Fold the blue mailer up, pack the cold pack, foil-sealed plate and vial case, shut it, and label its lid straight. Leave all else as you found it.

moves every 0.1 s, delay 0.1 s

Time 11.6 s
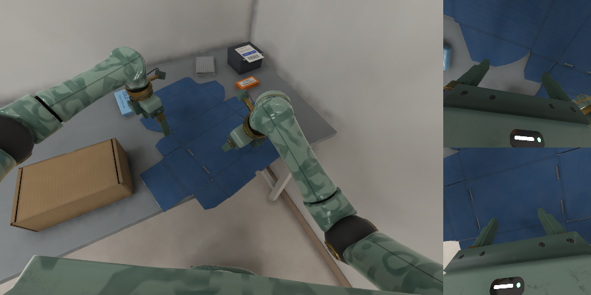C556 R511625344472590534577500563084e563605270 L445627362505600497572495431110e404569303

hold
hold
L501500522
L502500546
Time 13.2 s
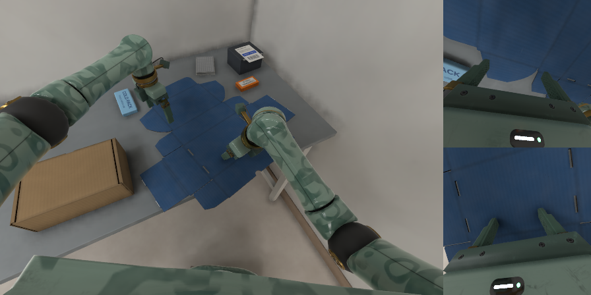C556 R511636343472590534577500564084e564606267 L446627376505600497572495431110e419566310

hold
R500506500 L500511500
R502509501 L499519499
R512510502 L499515499
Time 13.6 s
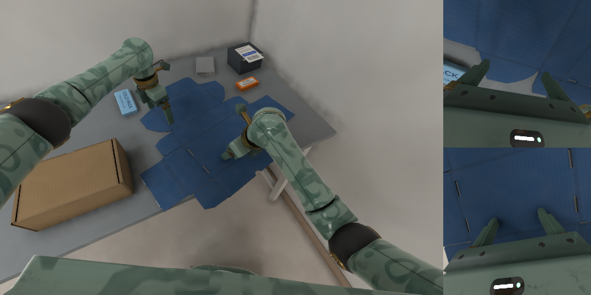C556 R511636343472590534577500564084e564607267 L446630376505600497572494431110e419567311

R525510503 L500505501
R535510504
R536510504
R522510502
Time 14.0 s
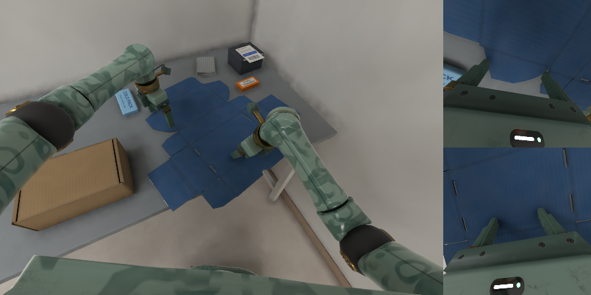C556 R520636344471589535576500564083e570607266 L446633376505600497572495431110e421568310

hold
R504510500
hold
hold
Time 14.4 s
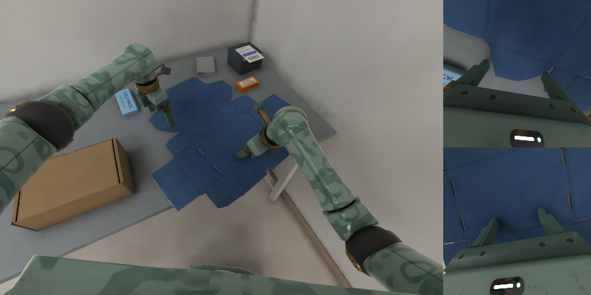C556 R522636345471589535576500565084e573606266 L446632376505600497572495431110e421568310

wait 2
L501500502
hold
L501500502
hold
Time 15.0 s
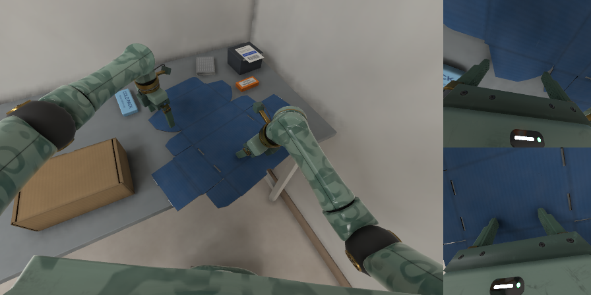C556 R522636345471589535576500565084e573606266 L446632377505600497572495431110e421568310

hold
R511509504 L500501501500499500500
R515509507 L500502501
L501503501
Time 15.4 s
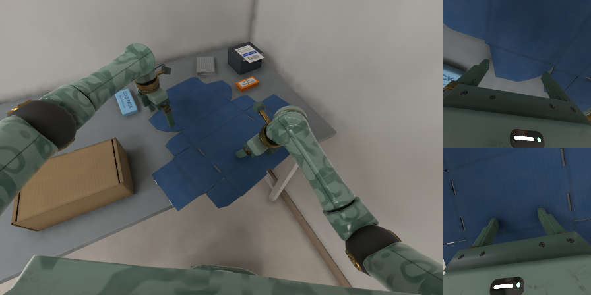C556 R523636345471589535576500565083e573606266 L446633377505600497572495431110e422568311

R505509501 L502503502
L501502501500499500500
hold
hold
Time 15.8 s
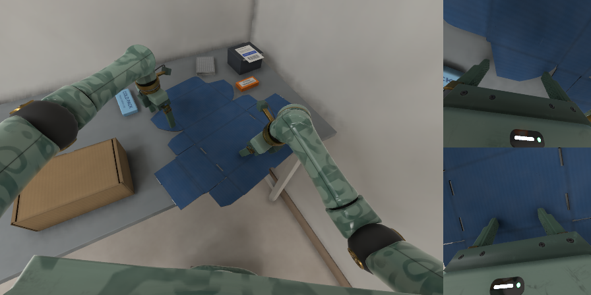C556 R525636346471589534576500564083e574606266 L446633377505600497573495432110e422568310

R503509500
L500501501
R503510500 L500505500
R503511500 L501510499
L501511499
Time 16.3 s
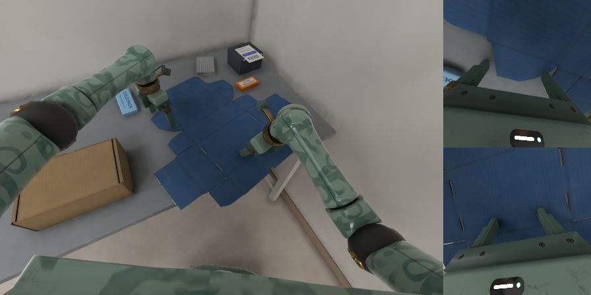C556 R525636346471589535576500564083e574606266 L446634377505600497573495432110e422569310

L501508500
L500507500
hold
hold
